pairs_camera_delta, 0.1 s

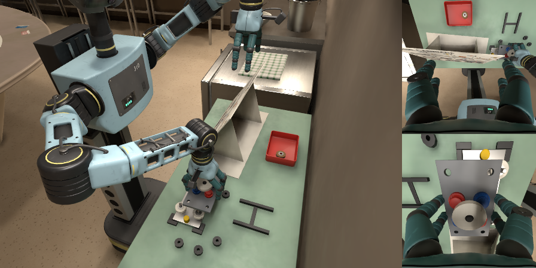R 13 167 785, 6 75 66, -93 -19 31, 82, tips 18 -48 131, 19 49 132, -19 49 131, -19 -48 132. L 135 -228 738, 4 74 67, -37 63 -68, 112, tips 19 66 131, 19 -66 131, -19 -66 131, -19 66 131. Base. Camera 729, -5 -74 -67

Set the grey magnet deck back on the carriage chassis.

R: position x=-28 y=+1 z=+16 rotation rx=+0.4 ry=-0.6 rz=+0.5 grip=-15 thumb thumb_x=+0 thumb_y=+21 thumb_z=-1 index index_x=+0 index_y=-35 index_z=-3 middle middle_x=+0 middle_y=-35 middle_z=-3 ring ring_x=+0 ring_y=+33 ring_z=-3 | L: position x=+0 y=+0 z=+0 | base forward=+0 left=+0 turn_left=+0.0
